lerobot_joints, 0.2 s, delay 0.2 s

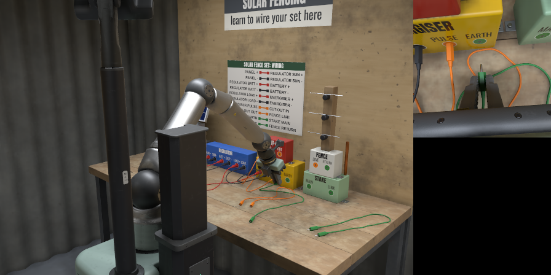R joints 72 44 -21 92 34 19 -23, 74 -676 56, -1 -49 -87, -100 0 1, 12. Torso joints 486. Base. Camera -844 588 630, 71 -66 -24, -68 -73 -1
{"j1.pos": 72.2, "j2.pos": 43.7, "j3.pos": -20.5, "j4.pos": 92.1, "j5.pos": 33.7, "j6.pos": 19.1, "j7.pos": -23.0, "grip.pos": 10, "t1.pos": 485.6, "forward.pos": 0.0, "left.pos": 0.0, "turn_left.pos": 0.0}

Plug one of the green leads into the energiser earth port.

{"j1.pos": 73.3, "j2.pos": 45.0, "j3.pos": -19.7, "j4.pos": 90.2, "j5.pos": 33.9, "j6.pos": 19.5, "j7.pos": -23.4, "grip.pos": 0, "t1.pos": 485.6, "forward.pos": 0.1, "left.pos": -0.1, "turn_left.pos": 0.0}
